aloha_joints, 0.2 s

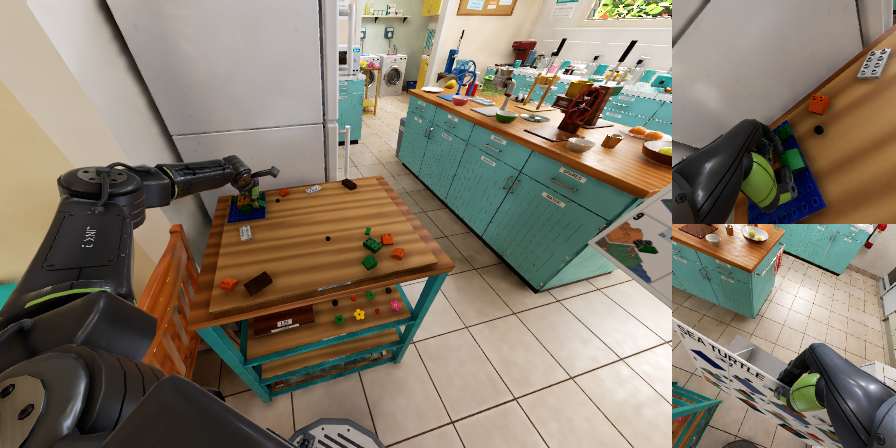R joints 133 52 -87 47 -103 112 -128, 477 -503 1289, 7 41 -91, 54 -78 -32, 0, tips 15 40 124, 20 53 126, 4 54 126, -13 52 121, -27 51 109. L joints 97 59 -120 61 72 -43 54, 596 564 876, 3 3 -100, -80 -60 -4, 11, tips 17 -29 106, 18 -65 108, 6 -45 63, -10 -43 57, -22 -41 51. Torso joints 385. Base. Head 24 41. Camera 99 32 1362, 69 30 -66, 40 -92 0
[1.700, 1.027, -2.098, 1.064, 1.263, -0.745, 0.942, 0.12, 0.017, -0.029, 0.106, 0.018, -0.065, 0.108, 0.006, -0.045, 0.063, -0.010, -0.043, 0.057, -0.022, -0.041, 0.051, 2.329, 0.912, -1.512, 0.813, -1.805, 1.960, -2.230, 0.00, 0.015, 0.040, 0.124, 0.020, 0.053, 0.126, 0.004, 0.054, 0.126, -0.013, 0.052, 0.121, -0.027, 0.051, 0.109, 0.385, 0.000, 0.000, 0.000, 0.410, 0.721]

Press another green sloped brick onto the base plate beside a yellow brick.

[1.671, 1.013, -2.097, 1.043, 1.267, -0.726, 0.946, 0.00, 0.019, -0.043, 0.101, 0.020, -0.051, 0.101, 0.006, -0.045, 0.063, -0.010, -0.043, 0.056, -0.021, -0.042, 0.051, 2.328, 0.905, -1.512, 0.803, -1.806, 1.959, -2.233, 0.00, 0.016, 0.059, 0.117, 0.020, 0.038, 0.120, 0.004, 0.051, 0.125, -0.012, 0.049, 0.120, -0.027, 0.051, 0.109, 0.385, 0.000, 0.000, 0.000, 0.410, 0.721]
